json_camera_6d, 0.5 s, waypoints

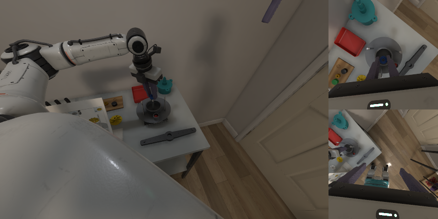R 237 -134 159, 0 67 74, 82 43 -38, 128. L -61 -72 561, 9 54 83, 86 37 -34, 26. Base. Head 35 48. Camera 1364, 0 -67 -74
{"right": {"position": [0.237, -0.134, 0.159], "rotation": [0.573, -0.609, 0.548, 0.820, 0.426, -0.383], "gripper": 0.128}, "left": {"position": [-0.061, -0.072, 0.561], "rotation": [0.498, -0.751, 0.435, 0.862, 0.374, -0.342], "gripper": 0.026}, "base": [0.000, 0.000, 0.000], "head": [0.610, 0.838]}

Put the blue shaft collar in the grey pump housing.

{"right": {"position": [0.237, -0.134, 0.159], "rotation": [0.573, -0.609, 0.548, 0.820, 0.426, -0.383], "gripper": 0.128}, "left": {"position": [-0.061, -0.052, 0.584], "rotation": [0.498, -0.751, 0.434, 0.862, 0.374, -0.342], "gripper": 0.016}, "base": [0.000, 0.000, 0.000], "head": [0.609, 0.837]}
